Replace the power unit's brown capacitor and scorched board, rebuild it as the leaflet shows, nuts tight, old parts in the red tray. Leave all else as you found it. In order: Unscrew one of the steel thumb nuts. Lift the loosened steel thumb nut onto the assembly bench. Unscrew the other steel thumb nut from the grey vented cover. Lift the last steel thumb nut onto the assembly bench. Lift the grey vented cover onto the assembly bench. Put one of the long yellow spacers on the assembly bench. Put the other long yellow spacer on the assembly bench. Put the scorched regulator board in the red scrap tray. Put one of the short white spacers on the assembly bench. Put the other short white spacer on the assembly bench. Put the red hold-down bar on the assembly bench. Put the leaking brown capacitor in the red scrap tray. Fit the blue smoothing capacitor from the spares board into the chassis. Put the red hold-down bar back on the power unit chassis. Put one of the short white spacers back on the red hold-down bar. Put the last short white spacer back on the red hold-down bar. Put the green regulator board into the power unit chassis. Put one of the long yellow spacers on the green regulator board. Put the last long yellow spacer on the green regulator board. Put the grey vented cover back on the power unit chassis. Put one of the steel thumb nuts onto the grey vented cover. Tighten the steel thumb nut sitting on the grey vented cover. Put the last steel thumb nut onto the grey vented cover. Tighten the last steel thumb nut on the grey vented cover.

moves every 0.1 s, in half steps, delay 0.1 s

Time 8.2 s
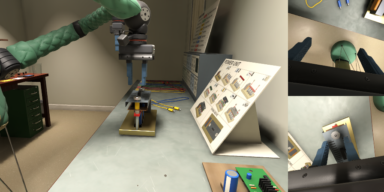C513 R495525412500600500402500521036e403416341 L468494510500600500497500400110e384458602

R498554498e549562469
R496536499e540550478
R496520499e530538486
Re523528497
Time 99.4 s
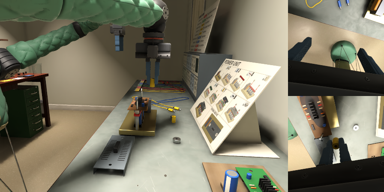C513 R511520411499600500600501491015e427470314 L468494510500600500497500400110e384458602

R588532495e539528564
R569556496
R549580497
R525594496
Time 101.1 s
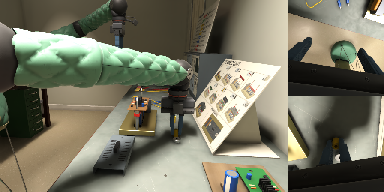C513 R530565411500600499600500491015e437493325 L468494510500600500497500400110e383458602

R498500498502500500515
hold
hold
hold
hold
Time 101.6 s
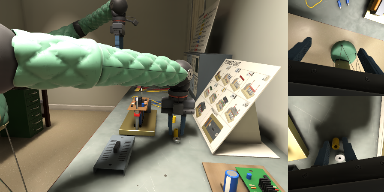C513 R530566411500600500600500491030e437494325 L468494510500600500497500400110e383458602

hold
hold
R498496500
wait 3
R496468497
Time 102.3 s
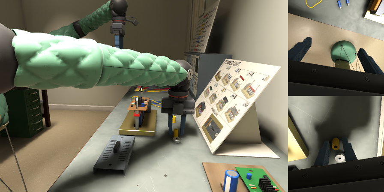C513 R530565411500600500600500491030e437493325 L468494510500600500497500400110e383458602

R496438497
R498408498
R496398499
R489390504
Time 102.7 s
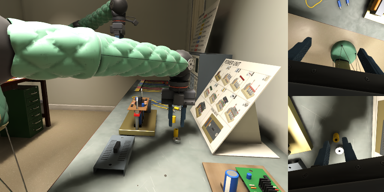C513 R530555411500600500600500491030e436489324 L468494510500600500497500400110e383458602

R480394509
R461406520e494456513
R441422532
R423448543
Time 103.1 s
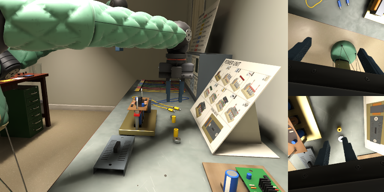C513 R526533413500600500600500491030e434478325 L468494510500600500497500400110e383458602

R412470550
R408490551
R407500553
R425510541
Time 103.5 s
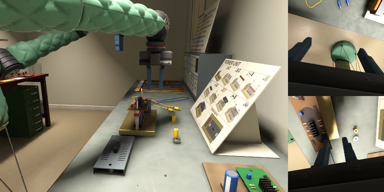C513 R506526425500600500600500491030e431472322 L468494510500600500497500400110e383458602

R445512530e506502511
R469508516
R487502504
R496500497
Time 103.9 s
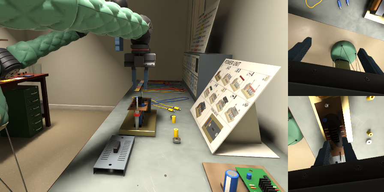C513 R497528431500600500600500491030e431471322 L468494510500600500497500400110e384458602

hold
hold
hold
R498496500
hold
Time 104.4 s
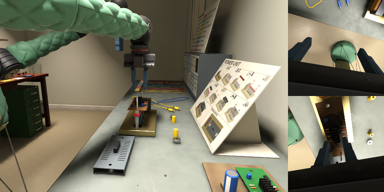C513 R497529431500600500600500491030e431471322 L468494510500600500497500400110e383458602

hold
hold
R498516500
R498534500
R498546498
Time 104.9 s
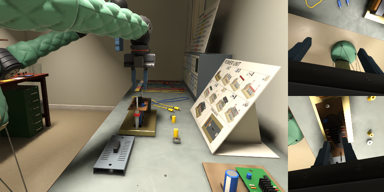C513 R497530431500600500600500491030e431472322 L468494510500600500497500400110e383458602

R498544498
R498534498
R498518498
R496508499
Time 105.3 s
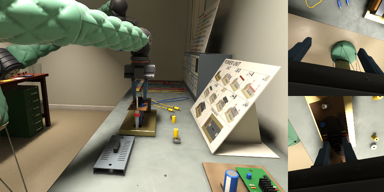C513 R497539431500600500600500491030e432476322 L468494510500600500497500400110e383458602

hold
hold
R498496498500500500470
hold
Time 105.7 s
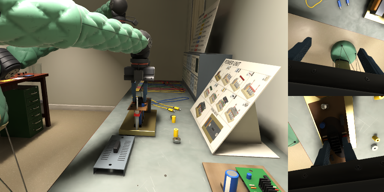C513 R497541431500600500600500491030e433477322 L468494510500600500497500400110e383458602

hold
hold
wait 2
R498470498
R498442498
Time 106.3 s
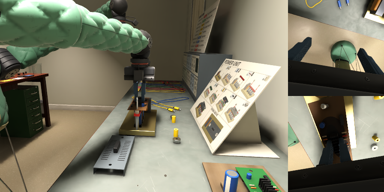C513 R497541431500600500600500491015e433477322 L468494510500600500497500400110e383458602

R498414500e496466516
R497404493e492460513
R493416463500502500500
R492442428500504500500
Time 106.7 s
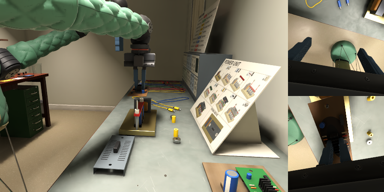C513 R497525431500600500600500491015e430469322 L468494510500600500497500400110e383458602

R491468400500506500500
R490486389500506500500
R488498389500506500500e462514430
R488496389500506500500e460512431
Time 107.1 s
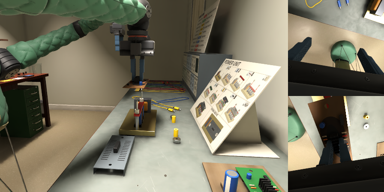C513 R495518413500600500599500488015e422468308 L468494509500600500497500400110e384458602

R486496391500506500500e459516433
R488496389498506500500e459518437
R489498385498506500500e456520439
R490498389500506500500e456520443
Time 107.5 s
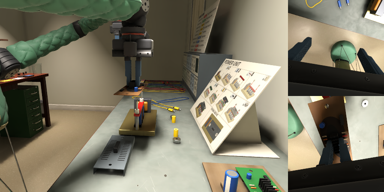C513 R493518386501600500599499483015e409471288 L468494510500600500497500400110e383458602

R488496387500506502500e456522445
R488496387500506502500e453522447
R488498389500506500500e456520453
R488498389500506500500e452522453
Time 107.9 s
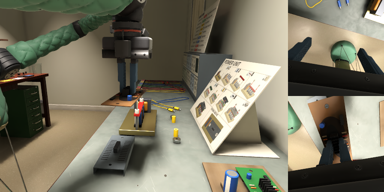C513 R491518366500600500598500479015e400474278 L468494510500600500497500400110e383458602

R488496391500504500500e456524457
R488496391498506500500e455520461
R488496389498506500500e455520463
R488496389500506500500e457520465
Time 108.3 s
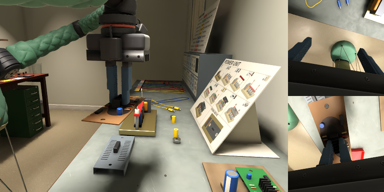C513 R489518339500600500597500474015e384479265 L468494509500600500497500400110e383458602

R490496391500506500500e460520470
R490498391500506500500e460518472
R490498393498506500500
R488496391498506500500
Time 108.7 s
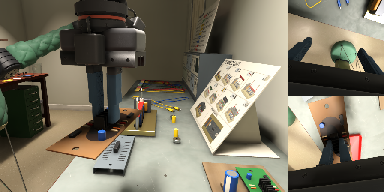C513 R487518318500600501596500471015e376482259 L468494509500600500497500400110e383458602

R488496393500506500500
R490496393500506500500e470514483
R490500391498506500500e472512486
R488506393498506500500e476516486
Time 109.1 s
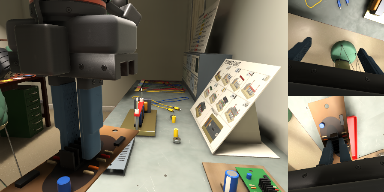C513 R485518292500600501594500466015e365487253 L468494509500600500497500400110e384458602

R489524399e481518489
R491544414500504500500
R492558444500506500500
R496554473
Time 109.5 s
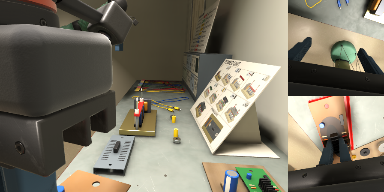C513 R483524274500600500593500464015e360490250 L468494509500600500497500400110e384459602

R497532493498502500500
R498508500
hold
hold
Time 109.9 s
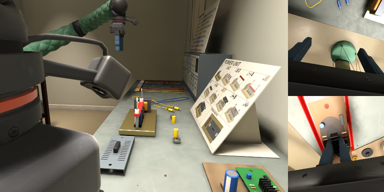C513 R483532270500600500592500461015e358493249 L468494509500600500497500400110e383458602

hold
hold
R497496504
R499494506
hold
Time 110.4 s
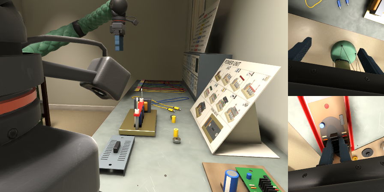C513 R483532270500600500592500461015e358493249 L468494509500600500497500400110e384458602

hold
hold
R498518502
R498542502
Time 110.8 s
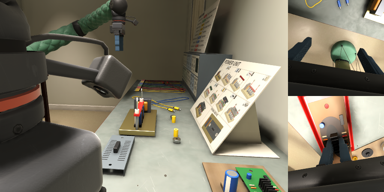C513 R483532270500600500592500461015e358493249 L468494509500600500497500400110e384458602

R498566500
R500576498e510516501
R500584500e510516501
R500578502e510518501
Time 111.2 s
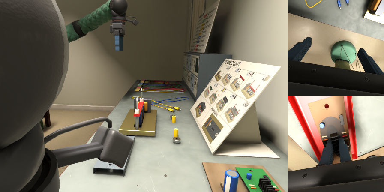C513 R483548269500600500592500461015e358497248 L468494509500600500497500400110e384458602

R498568502e514516504
R498550502
R499528504
R497514504
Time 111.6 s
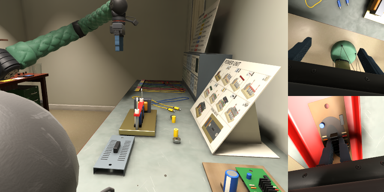C513 R483562270500600500592500461015e358500248 L468494509500600500497500400110e383459602

R498508502
R498508502
hold
hold
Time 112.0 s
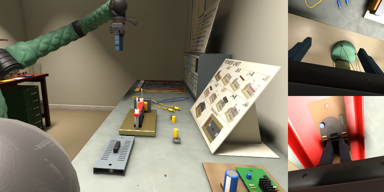C513 R483564270500600500592500461015e358501248 L468494509500600500497500400110e383459602

hold
hold
R498496500500500500515
hold
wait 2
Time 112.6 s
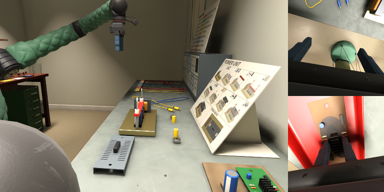C513 R483565269500600500592500461030e358501248 L468494509500600500497500400110e384459602

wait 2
R499470504
R500442502
R500414502500498500500
R497398504500496500500
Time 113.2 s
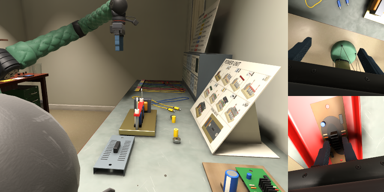C513 R483559270500600500592500461030e358500248 L468494509500600500497500400110e383459602

R498390514500494500500e515470508
R498394526498494500500e521466511
R503406549498494500500e530462517
R504424571500494500500
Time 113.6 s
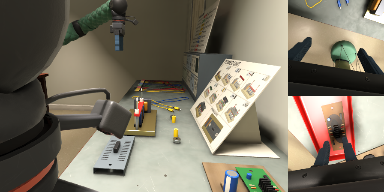C513 R483538272500600500594500465030e359494249 L468494509500600500497500400110e383458602

R507446592500494500500
R507468604500494500500
R506486610500494500500
R506492608500494500500e551484526
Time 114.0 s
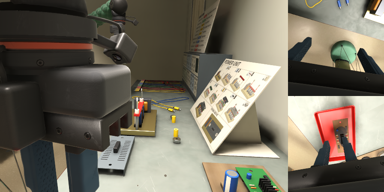C513 R485527290500600500595500469030e365489252 L468494509500600500497500400110e384458602

R508496610500494500500e556480531
R508496608500494500500e558482533
R506496612502494500500e560484535
R506496608502494500500e559482537
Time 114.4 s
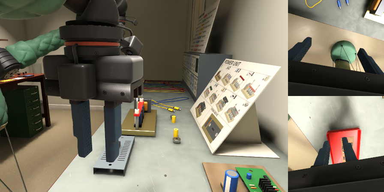C513 R487526313500600499596500473030e374485257 L468494509500600500497500400110e384458602

R506496608500494500500
R508496610500494500500
R506498608500494500500
R506498608502494500500e565486550
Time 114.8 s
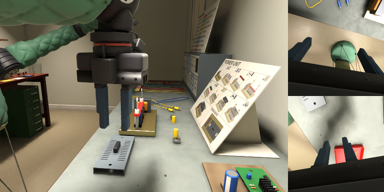C513 R489526335500600499597500477030e384482264 L468494509500600500497500400110e384458602

R506496608502494500500e565482554
R508494608500494498500e566486556
R506496608500494498500e568488561
R506498608500494500500e567488565
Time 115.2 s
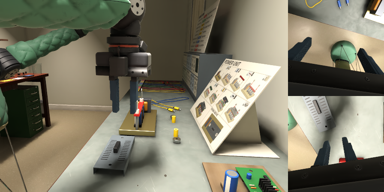C513 R491526358500600500598500482030e396478274 L468494509500600500497500400110e383458602

R507498606500494500500e565490566
R507496604502494500500e564492570
R507498604502494500500e562494572
R507498606500494500500e562494576
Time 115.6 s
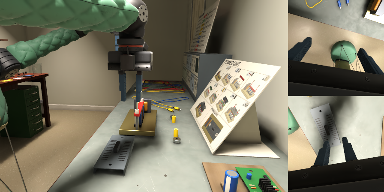C513 R493526382500600500599500486030e408474287 L468494510500600500497500400110e383458602

R506500608500494498500e563498580
R507502604500494498500e557498579
R506508584e547502568
R501510559502498500500
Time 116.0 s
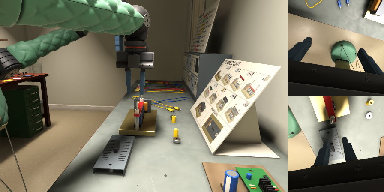C513 R495527404500600499600500490030e420472302 L468494510500600500497500400110e383458602

R500506528502498500500
hold
R498498498
hold
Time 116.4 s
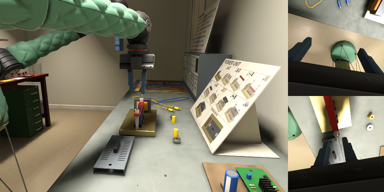C513 R495528412500600500600500492030e424472308 L468494510500600500497500400110e384458602

hold
hold
R499498496
hold
